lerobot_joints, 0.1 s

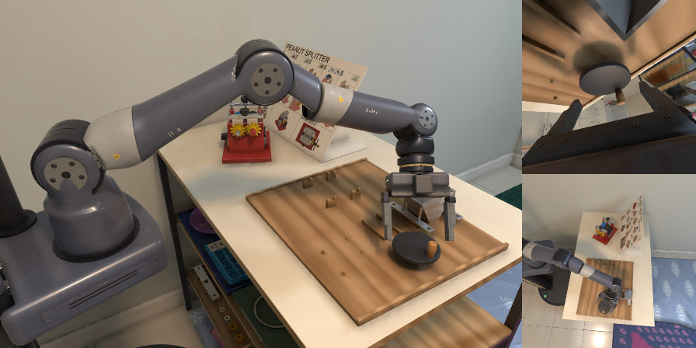R joints 29 75 33 -37 84 -68, 539 -418 919, -42 -44 -79, 72 -69 0, 106. Torso joints 550. Base. Camera -72 -687 1423, 54 67 -51, 76 -65 -3
{"j1.pos": 29.1, "j2.pos": 75.0, "j3.pos": 33.0, "j4.pos": -36.5, "j5.pos": 84.1, "j6.pos": -67.6, "grip.pos": 96, "t1.pos": 550.2, "forward.pos": 0.0, "left.pos": 0.0, "turn_left.pos": 0.0}

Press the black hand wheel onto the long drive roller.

{"j1.pos": 29.1, "j2.pos": 76.6, "j3.pos": 32.5, "j4.pos": -36.6, "j5.pos": 83.4, "j6.pos": -67.5, "grip.pos": 96, "t1.pos": 550.2, "forward.pos": 0.0, "left.pos": 0.0, "turn_left.pos": 0.0}
